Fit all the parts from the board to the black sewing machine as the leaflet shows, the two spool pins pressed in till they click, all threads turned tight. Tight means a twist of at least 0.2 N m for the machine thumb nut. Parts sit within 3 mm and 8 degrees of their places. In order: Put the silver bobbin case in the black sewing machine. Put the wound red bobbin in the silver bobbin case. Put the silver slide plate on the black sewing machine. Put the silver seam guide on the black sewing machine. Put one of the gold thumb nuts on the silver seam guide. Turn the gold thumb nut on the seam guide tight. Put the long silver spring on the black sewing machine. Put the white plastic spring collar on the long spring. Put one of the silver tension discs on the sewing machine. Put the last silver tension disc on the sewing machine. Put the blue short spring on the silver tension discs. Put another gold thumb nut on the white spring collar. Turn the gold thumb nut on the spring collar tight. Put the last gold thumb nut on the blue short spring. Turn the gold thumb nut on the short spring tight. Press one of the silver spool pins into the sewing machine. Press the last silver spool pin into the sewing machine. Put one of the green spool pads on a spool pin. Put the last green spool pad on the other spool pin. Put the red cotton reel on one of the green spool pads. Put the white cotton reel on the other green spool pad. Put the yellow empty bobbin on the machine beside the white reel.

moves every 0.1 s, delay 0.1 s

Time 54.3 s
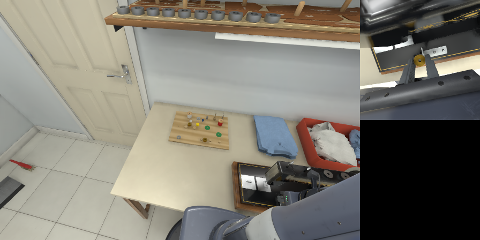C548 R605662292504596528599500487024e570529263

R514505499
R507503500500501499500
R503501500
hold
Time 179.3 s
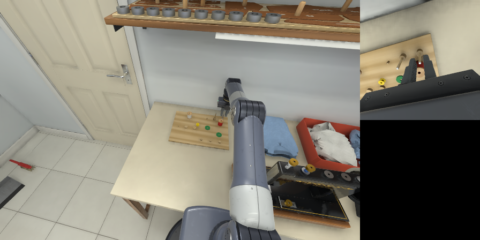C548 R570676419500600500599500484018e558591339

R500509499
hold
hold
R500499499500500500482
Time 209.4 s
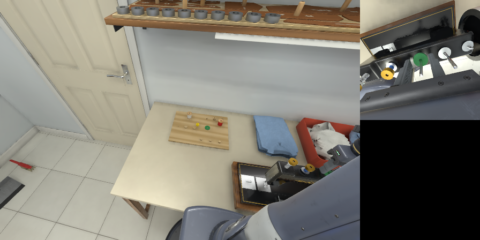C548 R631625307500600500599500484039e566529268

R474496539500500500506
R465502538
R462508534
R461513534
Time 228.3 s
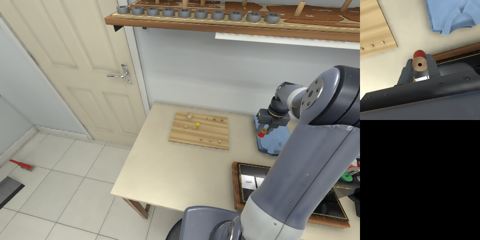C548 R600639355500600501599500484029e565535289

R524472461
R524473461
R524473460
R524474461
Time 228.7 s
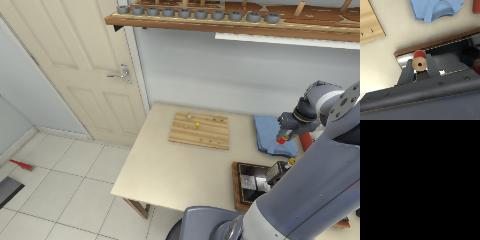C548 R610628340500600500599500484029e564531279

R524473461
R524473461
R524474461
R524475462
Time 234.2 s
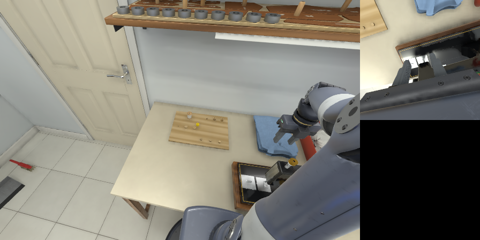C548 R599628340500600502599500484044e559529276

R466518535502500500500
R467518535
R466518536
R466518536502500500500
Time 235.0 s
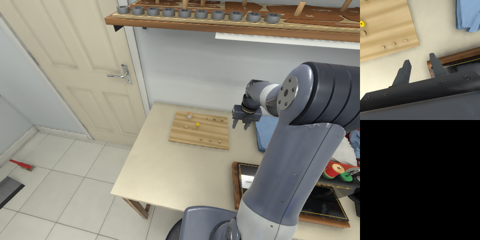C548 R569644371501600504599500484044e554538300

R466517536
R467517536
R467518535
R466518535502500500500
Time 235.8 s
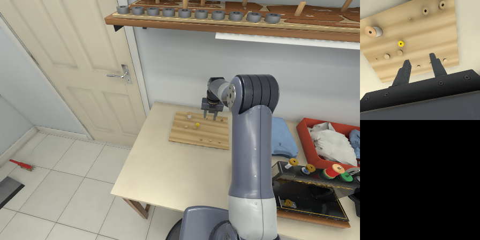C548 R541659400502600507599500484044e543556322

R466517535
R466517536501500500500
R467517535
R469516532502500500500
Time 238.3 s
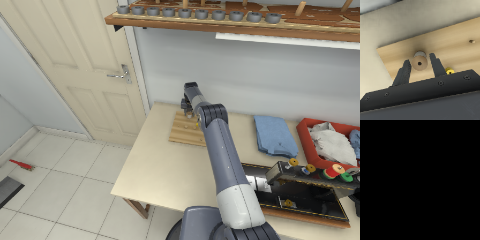C548 R516683426501599510599500483044e529598341

hold
hold
R500499499500500500480
hold
hold
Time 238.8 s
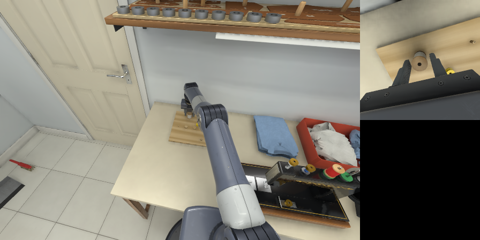C548 R516683426501599510599500483037e529598341

hold
hold
hold
R501496499
R502486498
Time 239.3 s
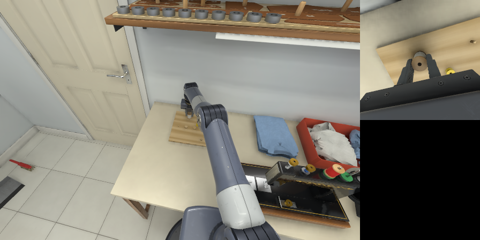C548 R516683426501599510599500483029e529598341

R506476494
R517474483
R529477471
R536478465
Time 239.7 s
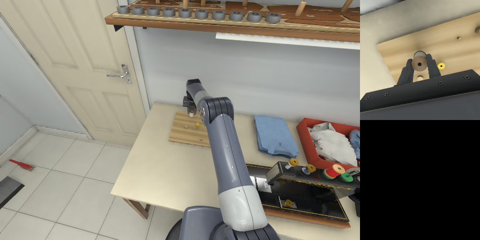C548 R521674422501599510599500483029e531588338

R537478463
R537479463
R537479464
R537479464
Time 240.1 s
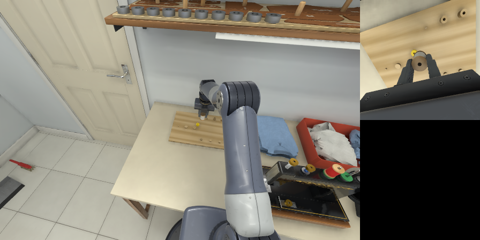C548 R538664405501599511599501483029e541562326

R537479463
R536479464
R536479465
R537479465
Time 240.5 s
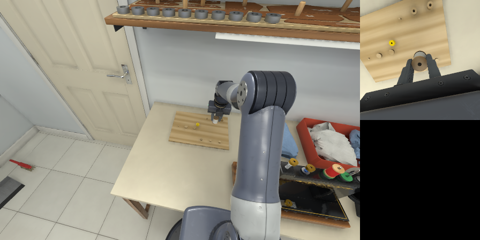C548 R552656391501599511599501483029e547551317

R536480464
R536480464
R536479464
R537479464
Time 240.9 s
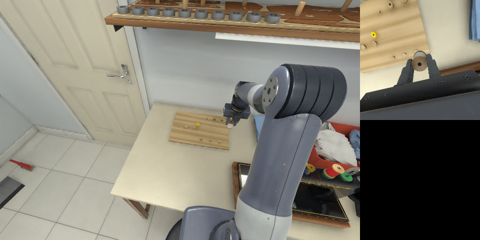C548 R570647374501599511599501483029e555539301

R536479465
R537479464
R536479464
R536480465
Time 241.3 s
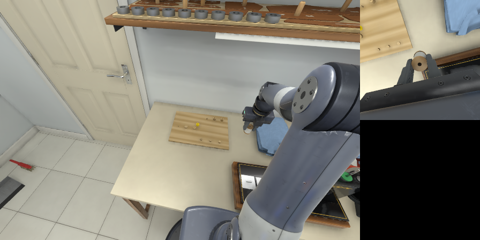C548 R586638359501599511599501483029e558533288

R536480466
R536479465
R535479465
R537479465
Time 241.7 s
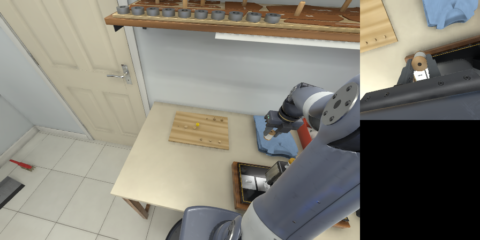C548 R600630346501599511599501483029e560530279

R537479467
R537478468
R538477468
R538476469
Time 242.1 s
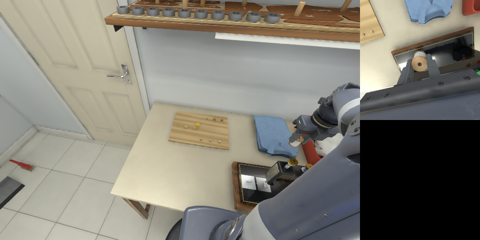C548 R616621332501599511599501483029e561528271

R538475470
R537477470
R537479469499500500500
R534485464
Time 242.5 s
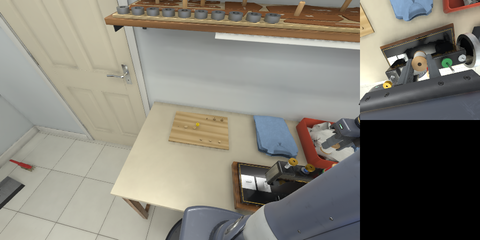C548 R632610319501599511599501483029e564528267

R530492462
R522498469
R514500480
R508500489
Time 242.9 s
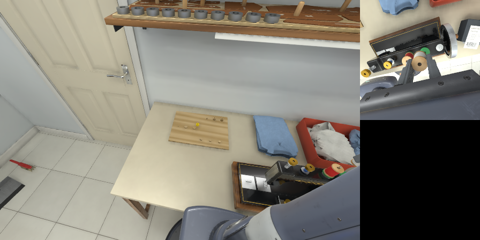C548 R644607305501599510599501483029e568529265

R504500494
R501501497
hold
hold
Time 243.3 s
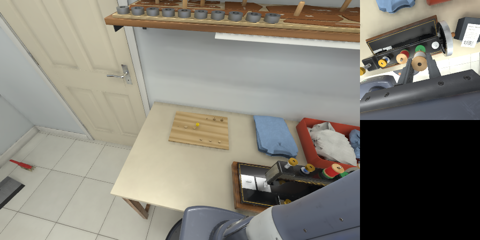C548 R646608303501599510599500483029e569529264

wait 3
R499500501
R498500501
hold
hold
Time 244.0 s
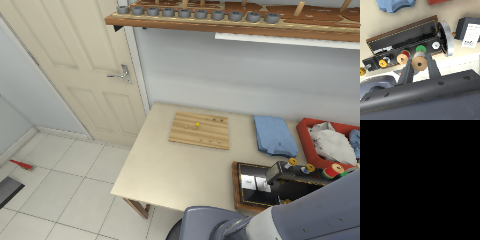C548 R645608303501599510599500483029e569529264

hold
R500504499
R500508498499499499500
R501507499
R500505501500500500500
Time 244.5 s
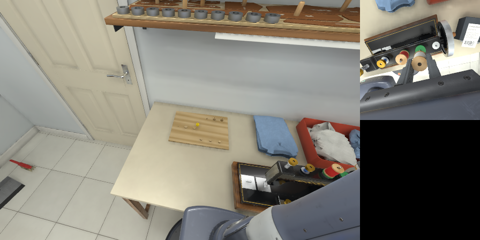C548 R645610303502600509599499484029e569529264

R500507501
R500510500
R500513499
R499515499
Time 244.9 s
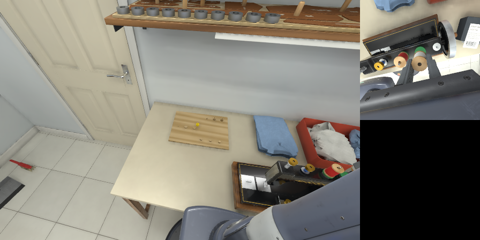C548 R646614303502600510599500484029e570530265

R499515500
R500515500
R500515500
R500513500
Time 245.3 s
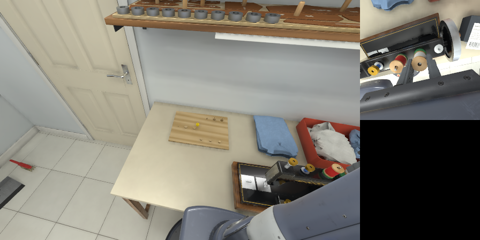C548 R646621303502600510599500484029e572530266

R499507500
hold
hold
hold
R500499499500500500510
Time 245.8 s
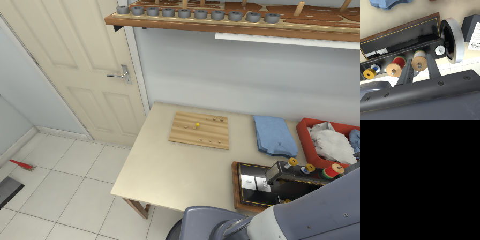C548 R645623303502600510599500484029e573531266

R500499499500500500508
R499500500
R499500500
R500494500
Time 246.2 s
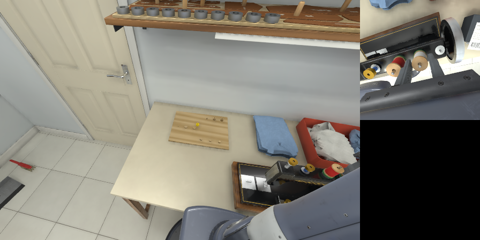C548 R645623303502600510599500484037e573531266

R500483500
R499475502
R497470505
R490477515
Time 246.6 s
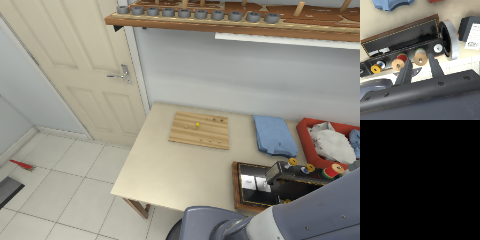C548 R645616303502600510599500484037e571530265

R478489529499500500500
R469505535499500500495
R464517534
R462524531500500500500
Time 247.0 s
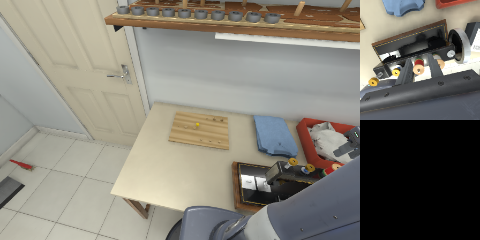C548 R633615317502600508599499484032e565529268

R461526530499500501500
R461526530
R463525530
R462525531500500500500
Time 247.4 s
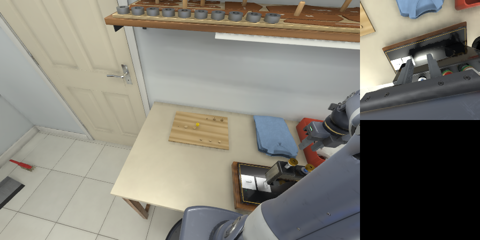C548 R618625329502600507599500484032e563529271

R463523531
R463523532499499500500
R464522532
R464522533500500501500
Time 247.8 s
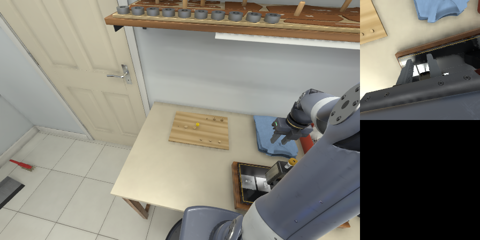C548 R600636344502600505599499484032e562531281

R464522533500500501500
R463522533
R464521533500500500500
R464521533
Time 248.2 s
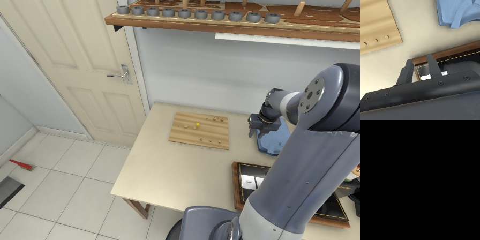C548 R584646359502600504599499484032e559536294

R464522533500500501500
R463522533499500501500
R463522534
R464521533
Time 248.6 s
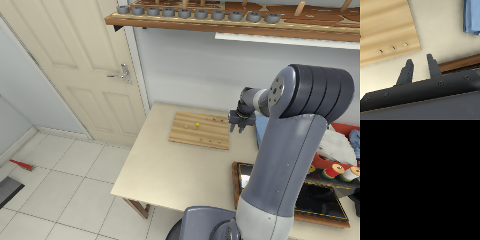C548 R570655372501600502599499484032e556541304

R464521533500500500500
R464522533
R464522533500500501500
R463522533
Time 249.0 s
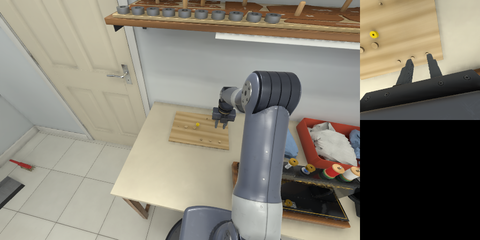C548 R554665386501600502599499484032e550552317

R463522533499500501500
R464521533
R465520532
R469518528
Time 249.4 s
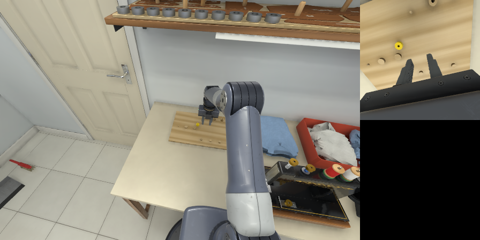C548 R536675402501600500599499484032e540570332

R477514521500500500500
R486508512
R494503505
hold
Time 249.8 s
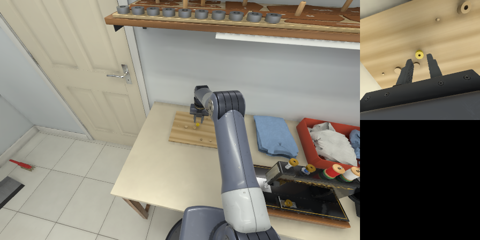C548 R529680409501600499599499484032e536579336

hold
hold
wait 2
R502498498
hold
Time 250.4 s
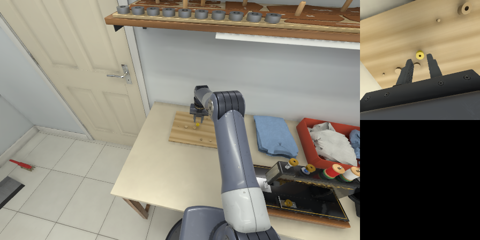C548 R529680409501600500599499484032e536579336

hold
hold
R501508500
R501516500500500501500
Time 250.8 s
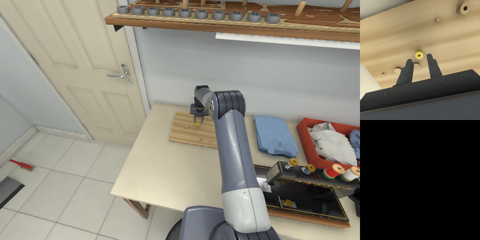C548 R529680409501600500599499484032e536578336

R501519500
R500516499
R500509499
hold
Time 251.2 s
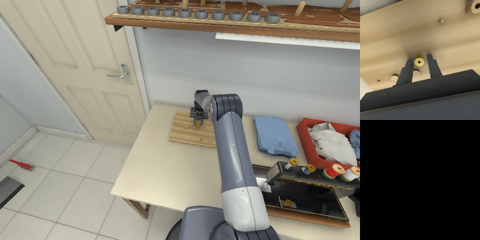C548 R529688409500600499599500484032e536583338

hold
R501499499501500500483
hold
R500499499500500500500
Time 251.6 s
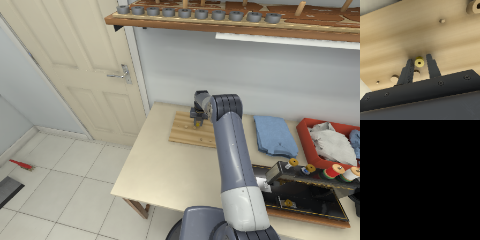C548 R529688409500600500599500484025e536584338

hold
R501497498
R502486497
R506475495
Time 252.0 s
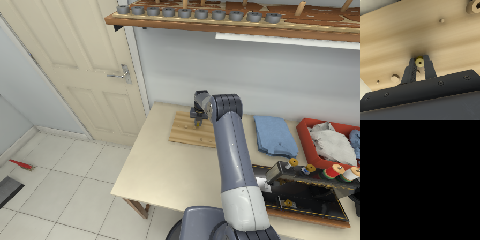C548 R529687409500600500599500484019e536583338

R519473484
R532476472
R538477467
R539477466
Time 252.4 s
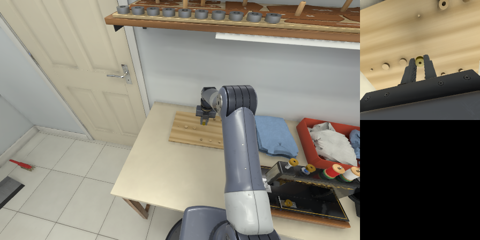C548 R539676401500600500599500484019e541571332

R539477466
R540477466
R540478466
R539478466
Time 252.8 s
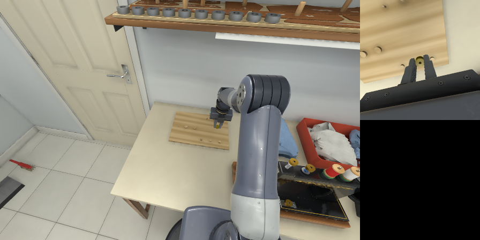C548 R556667387500600501599500484019e549556322

R538477466
R539476465499500500500
R539477466
R539478467
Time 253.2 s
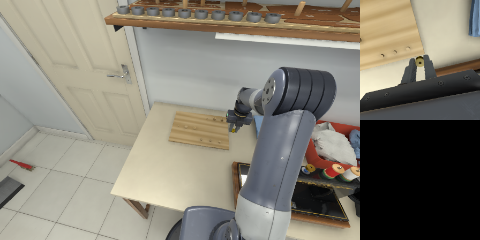C548 R573657372499600500599501484019e557546310

R540477466
R538478466
R539477466
R539477466
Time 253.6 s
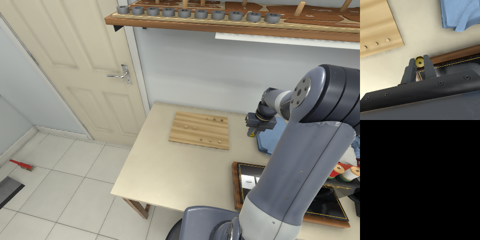C548 R590647358499600500599501484019e562538297

R539478466
R538478467
R538477468
R539477467
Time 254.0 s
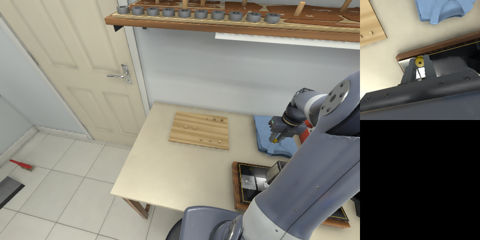C548 R609636342499600500599501484019e567533284

R540477467
R540476468
R540476469
R540476470
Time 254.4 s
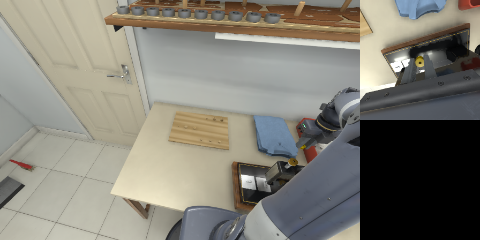C548 R624627330499600500599501484019e569532278

R541476472
R543476473
R543479475
R544483474
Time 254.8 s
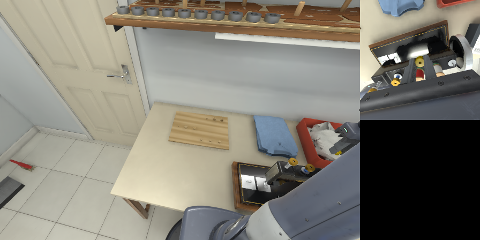C548 R642617318499600500599501484019e574533274

R538495469
R530507465
R517513471
R506513480
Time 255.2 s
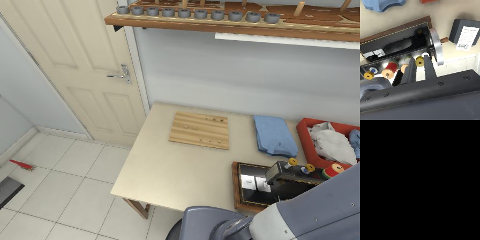C548 R657616305499600500599501484019e583536272

R500510489
R499505494
hold
hold
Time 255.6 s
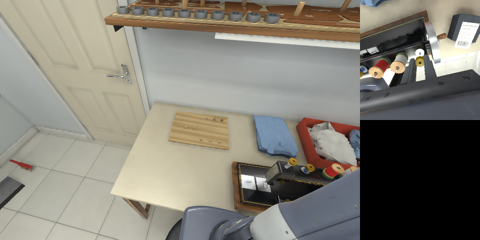C548 R658620301500600500599500484019e584536270

hold
hold
hold
R498500501
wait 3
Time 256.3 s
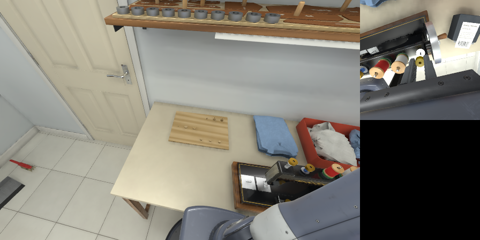C548 R658620301500600500599500484019e584536270

R499505499
R499510499
R500511500
R500509500
R499507500
